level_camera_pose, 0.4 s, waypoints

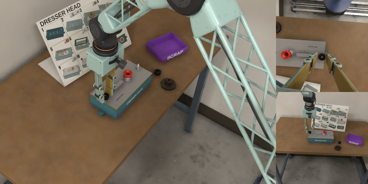R -51 1143 1011, 0 100 0, -62 0 -78, 40. Camera 1249, 5 74 67, 100 -7 0
R487786503500600500438500422040

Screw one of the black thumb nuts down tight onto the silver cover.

R487786503500600500497500400040
